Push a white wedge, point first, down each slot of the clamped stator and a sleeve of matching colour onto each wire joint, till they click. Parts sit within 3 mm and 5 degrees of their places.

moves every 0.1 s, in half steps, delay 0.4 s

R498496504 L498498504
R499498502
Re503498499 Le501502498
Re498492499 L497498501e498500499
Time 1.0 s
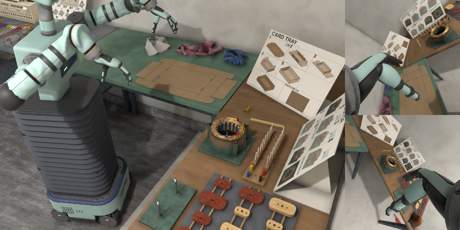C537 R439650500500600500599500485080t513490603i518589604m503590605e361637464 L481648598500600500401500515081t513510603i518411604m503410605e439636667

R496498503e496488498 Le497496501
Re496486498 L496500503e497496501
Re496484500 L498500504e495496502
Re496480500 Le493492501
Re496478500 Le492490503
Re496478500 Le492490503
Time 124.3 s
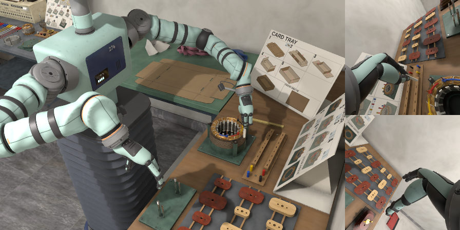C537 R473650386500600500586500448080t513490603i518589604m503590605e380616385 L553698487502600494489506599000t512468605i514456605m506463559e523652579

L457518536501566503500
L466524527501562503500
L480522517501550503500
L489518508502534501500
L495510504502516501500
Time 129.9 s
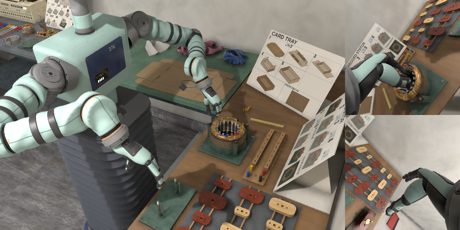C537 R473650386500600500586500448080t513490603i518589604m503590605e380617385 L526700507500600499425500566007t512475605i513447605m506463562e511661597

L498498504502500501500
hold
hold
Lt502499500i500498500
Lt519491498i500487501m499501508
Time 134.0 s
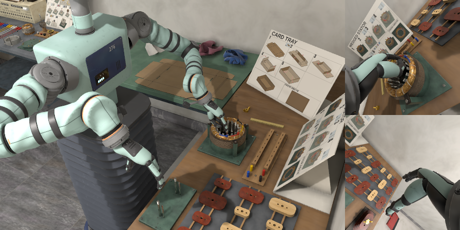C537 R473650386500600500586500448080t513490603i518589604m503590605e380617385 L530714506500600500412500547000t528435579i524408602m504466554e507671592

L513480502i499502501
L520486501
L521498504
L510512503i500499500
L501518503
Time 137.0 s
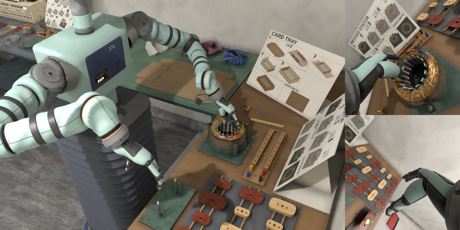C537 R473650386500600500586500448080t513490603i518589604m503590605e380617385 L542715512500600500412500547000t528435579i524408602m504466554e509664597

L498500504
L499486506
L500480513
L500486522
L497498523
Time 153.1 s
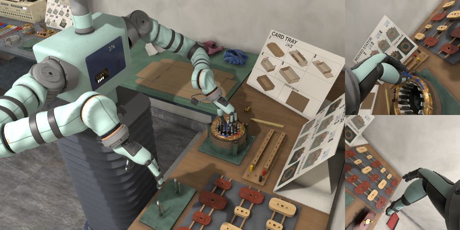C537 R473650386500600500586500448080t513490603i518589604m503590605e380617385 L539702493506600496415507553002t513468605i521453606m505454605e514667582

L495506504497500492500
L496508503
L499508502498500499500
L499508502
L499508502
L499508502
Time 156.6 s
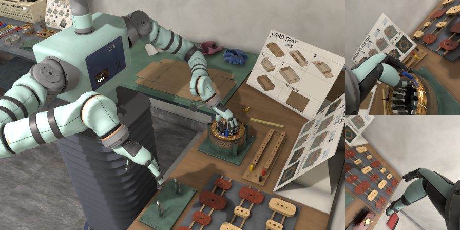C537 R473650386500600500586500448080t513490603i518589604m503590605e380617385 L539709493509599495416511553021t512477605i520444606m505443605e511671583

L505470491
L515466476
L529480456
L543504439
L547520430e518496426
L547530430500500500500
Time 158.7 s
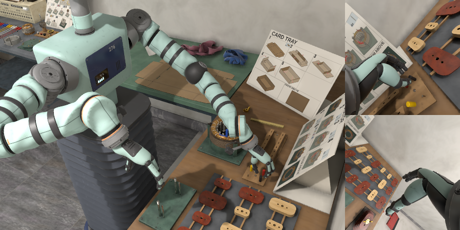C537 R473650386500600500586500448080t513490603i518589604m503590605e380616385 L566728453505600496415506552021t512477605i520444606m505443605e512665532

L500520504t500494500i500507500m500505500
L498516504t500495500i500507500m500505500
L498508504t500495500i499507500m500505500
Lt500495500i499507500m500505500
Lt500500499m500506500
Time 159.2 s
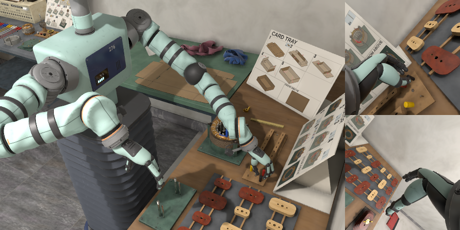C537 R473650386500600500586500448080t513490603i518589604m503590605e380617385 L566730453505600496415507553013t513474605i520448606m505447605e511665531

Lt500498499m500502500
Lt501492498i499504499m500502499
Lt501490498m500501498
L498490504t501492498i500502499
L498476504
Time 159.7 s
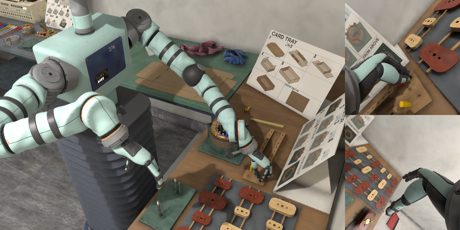C537 R473650386500600500586500448080t513490603i518589604m503590605e380617385 L566733453506600496415507553004t512470605i520455606m505453606e510666529

L497458510
L495444522e526492545
L492436543
L486434567
L485438582i498504499
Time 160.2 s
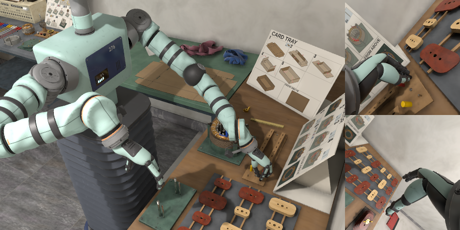C537 R473650386500600500586500448080t513490603i518589604m503590605e380617385 L566731453506600496415507552002t512469605i521456606m506453605e511666531

L484446588t501494498
L482452592
L481454594
L481458594e504478594
L482464596e499470594
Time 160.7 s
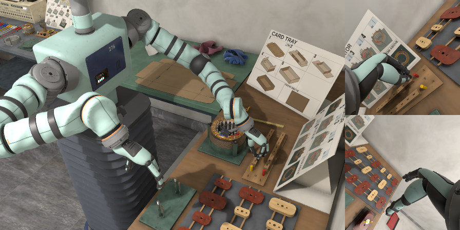C537 R473650386500600500586500448080t513490603i518589604m503590605e380616385 L563715467506600496415507552002t512469605i521456606m506453605e518666552

L481468598
L480472600
L481482594
L483492581
L488506559
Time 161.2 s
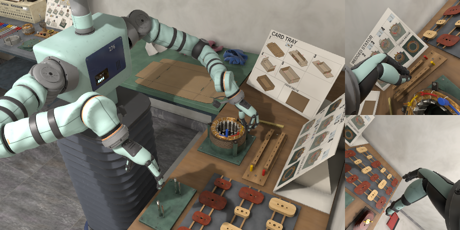C537 R473650386500600500586500448080t513490603i518589604m503590605e380617385 L559703492506600496415508552002t512469605i520456606m506453605e519661580

L494516533
L497514514
hold
L499498502
hold
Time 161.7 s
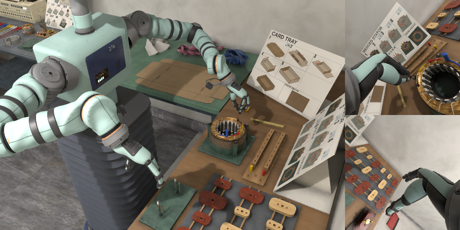C537 R473650387500600500586500448080t513490603i518589604m503590605e380617385 L554700515506600496415507553002t512469605i520456606m506453605e513653601

hold
L497500501
L496504500502500501500
L496506500
L497508501
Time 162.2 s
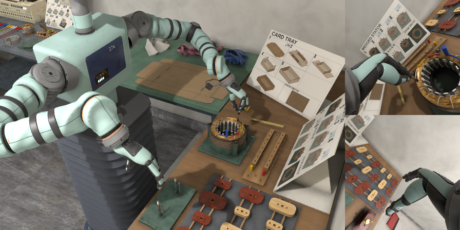C537 R473650386500600500586500448080t513490603i518589604m503590605e380617385 L554702517506600496415507552002t512469605i520456606m506453605e511653603

L497508501
L497508501
L498508504
L498508504
L499508502
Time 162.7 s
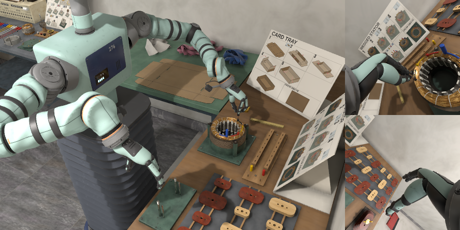C537 R473650386500600500586500448080t513490603i518589604m503590605e380617385 L553704517505600497415506552002t512469605i520456606m506453605e511654602

L499510502
L497510501
L497508501
L499504502
hold
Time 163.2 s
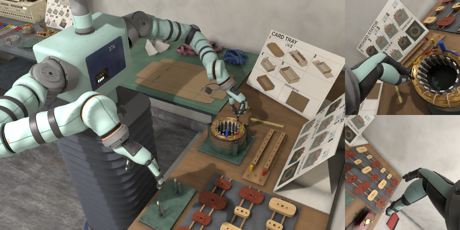C537 R473650386500600500586500448080t513490603i518589604m503590605e380617385 L553707517505600497415506553002t512469605i520457606m506453605e511656602

L499500502
hold
hold
Lt501497499i500501499m500501499
Lt500501500i500499500m500499500
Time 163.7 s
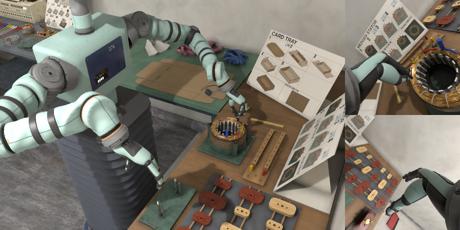C537 R473650386500600500586500448080t513490603i518589604m503590605e380617385 L553709517505600497415506553002t512469605i520456606m506453605e510657602

L499498502
Lt500502500i500499500m500498500
Lt500502500i500498500m500498500
Lt500504500i500497500m500496500
Lt500508500i500487500m500491500
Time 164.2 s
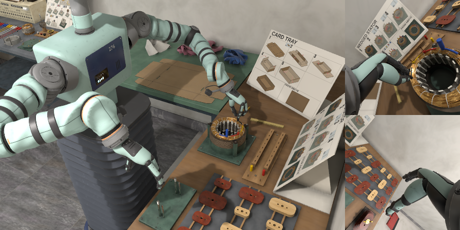C537 R473650386500600500586500448080t513490603i518589604m503590605e380617385 L553709517505600497415506553004t512470605i521455606m506452605e510657602

Lt500506500i499485499m500494500
Li499490499
Lt501501500i499498499
Li500502500
hold
hold
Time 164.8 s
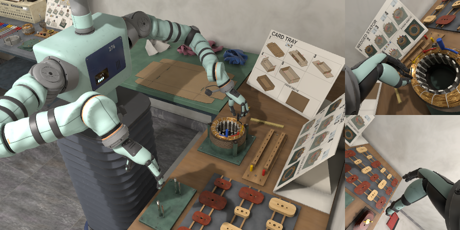C537 R473650386500600500586500448080t513490603i518589604m503590605e380617385 L553709517505600497415506553019t512477605i520445606m506444605e510657602

hold
L497496501
hold
L499496502
L499496502
L499488502
L497476501
L500466487
L503460468
L506468440
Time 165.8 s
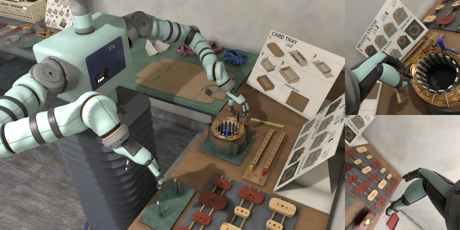C537 R473650386500600500586500448080t513490603i518589604m503590605e380617385 L553709517505600497415506553021t513478605i520443605m506444605e510657602

L510488415
L512506403
L512518403
L510528406
L508538410
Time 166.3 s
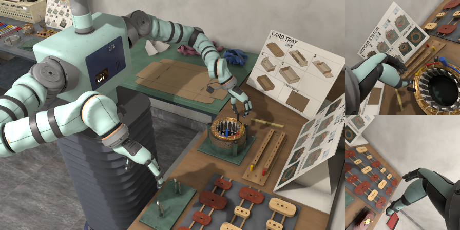C537 R473650387500600500586500448080t513490603i518589604m503590605e380617385 L555701507505600497415506553021t513478605i520443605m506444605e514657596

L509548417
L508558423
L506564440
L505564460497500496500e487514446
L503554477
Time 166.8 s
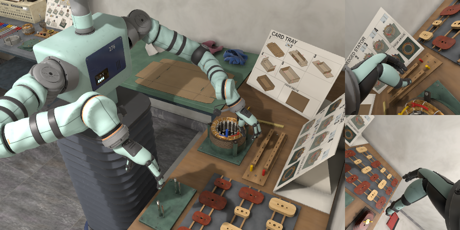C537 R473650386500600500586500448080t513490603i518589604m503590605e380616385 L558710480504600498415505553021t513478605i520443605m506444605e518665569

L502538492
L499522502
hold
hold
L499500502t500499500
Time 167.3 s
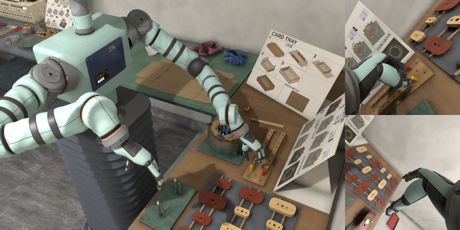C537 R473650386500600500586500448080t513490603i518589604m503590605e380617385 L560726467505600497415506553021t513478605i520444605m506444605e515670551

L499510502t500495500i500505500m500505500
L499520502
L499520502t500495500i500505500m500505500
L498514504t500495500i500505500m500505500
L498504504t500495500i500505500m500505500
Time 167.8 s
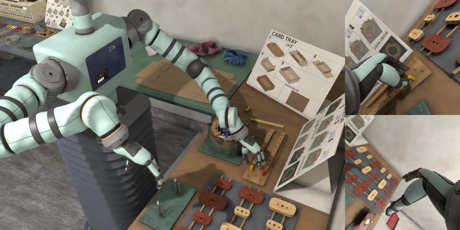C537 R473650386500600500586500448080t513490603i518589604m503590605e380617385 L560729467506600497415507552021t513477605i520444605m506444605e514671550

Lt500495500i500505500m500505500
Lt500495500i500506500m500505500
Lt500498499i500501499m500501499
Lt500494498i499502499m499502499
L499496502
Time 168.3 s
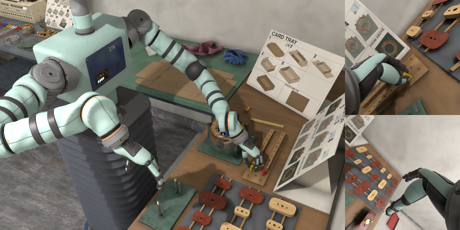C537 R473650386500600500586500448080t513490603i518589604m503590605e380617385 L560733467506600497415507552006t513470605i520451606m506452605e513672549

L499484502t501493498i499503499m500503499
L500470504m500503499
L498454513
L498440526
L496432547e519480555
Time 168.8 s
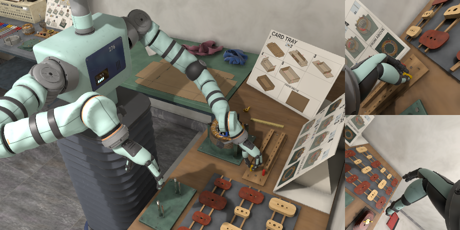C537 R473650386500600500586500448080t513490603i518589604m503590605e380617385 L560733467506600497415507552003t513469605i520453606m505453605e513672549

L493432566e519476573
L492434577
L494440582
L495444585
L493448584
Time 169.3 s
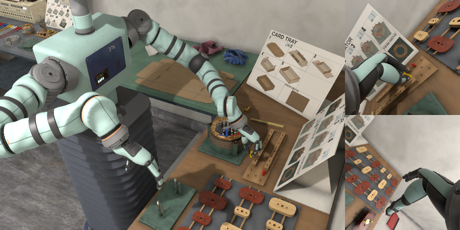C537 R473650386500600500586500448080t513490603i518589604m503590605e380616385 L559718474506600496415507552003t513468605i520453605m505454605e516669558

L493460580
L494474569
L495492549
L496506529
L498508513
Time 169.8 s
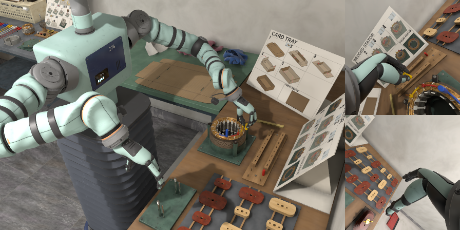C537 R473650386500600500586500448080t513490603i518589604m503590605e380616385 L558703496507600496415508553003t513468605i520453605m505454605e518662581

hold
L499498502
hold
hold
L495500502498500499500
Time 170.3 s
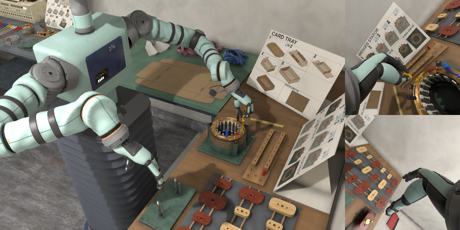C537 R473650386500600500586500448080t513490603i518589604m503590605e380617385 L557702506506600496415507552003t513468605i520453605m505454605e516658592

L495504502497500496500
L496508503
L497508501
L499508502
L499508502
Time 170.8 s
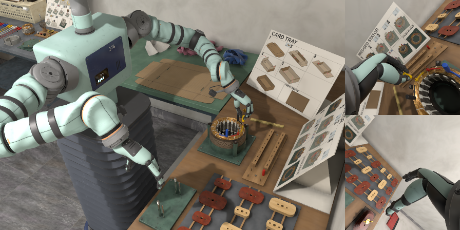C537 R473650386500600500586500448080t513490603i518589604m503590605e380616385 L557703506506600496415508552003t513468605i520453605m505454605e515658592

L499508502
L499508502
L499508502
L497508501
L497508501
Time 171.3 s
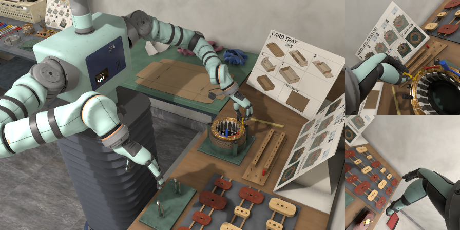C537 R473650386500600500586500448080t513490603i518589604m503590605e380617385 L556706506507600496415508552003t513468605i520453605m505454605e514660592

L499508502
hold
hold
Lt500495499i499504499
Lt500498499i500502499m500501499
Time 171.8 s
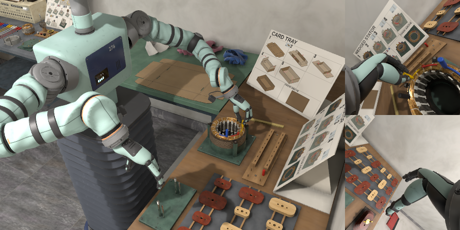C537 R473650386500600500586500448080t513490603i518589604m503590605e380617385 L556709506507600496415508552002t513468605i520453605m505454605e513662592

Lt500501500i500499500m500499500
hold
Lt500502500i500498500m500498500
Lt500502500i500498500m500498500
Lt500503500i500496500m500496500
Lt500507500i500492500m500492500
Li500494500
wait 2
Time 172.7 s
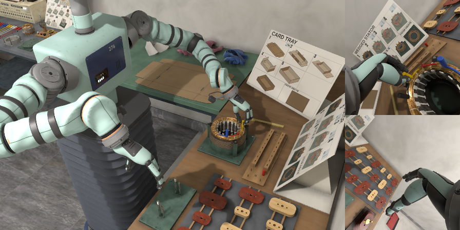C537 R473650386500600500586500448080t513490603i518589604m503590605e380617385 L556709506507600496415508552007t513471605i520450606m505452605e513662592

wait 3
L497496501
hold
L499496502
L499496502
hold
L499488502
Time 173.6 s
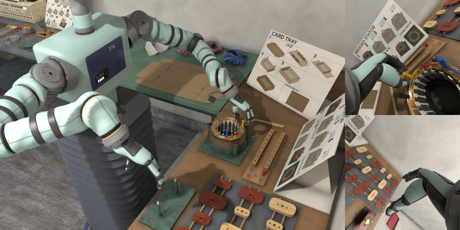C537 R473650386500600500586500448080t513490603i518589604m503590605e380617385 L556709506507600496415508552021t512477605i520444606m505444605e513662592

L499474502
L504472484
L510480458
L518496433
L526516414
L528532406
L527540408500500500500e509514399
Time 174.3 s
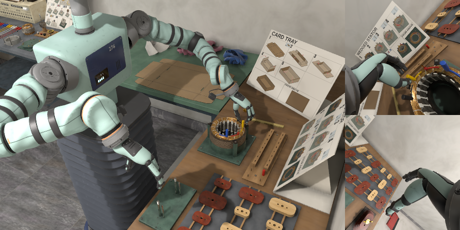C537 R473650386500600500586500448080t513490603i518589604m503590605e380617385 L557705504507600495415509552021t512477605i520444606m505444605e515661591

L525544412e503508398
L524548413500500500500e494506394
L520550425e487502397
L517548439e484498409
L513540457
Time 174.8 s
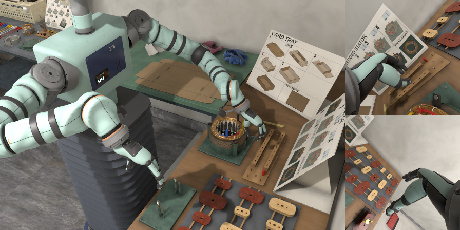C537 R473650386500600500586500448080t513490603i518589604m503590605e380617385 L564711481506600496415507552021t512477605i520444606m505444605e519665567

L506532479
L501520494
L500506500500500500500
hold
hold
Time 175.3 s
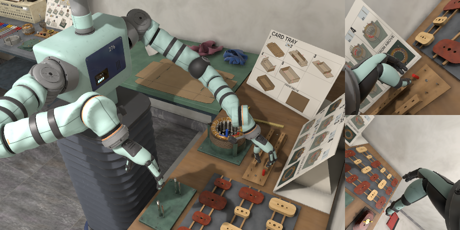C537 R473650386500600500586500448080t513490603i518589604m503590605e380616385 L570725462505600497415506552021t512477605i520444606m505444605e516665541

L498500504t500499500i500501500
L498510504t500494500i500506500m500505500
L498520504
L498518504t500495500i500506500m500505500
L498512504t500495500i500506500m500505500
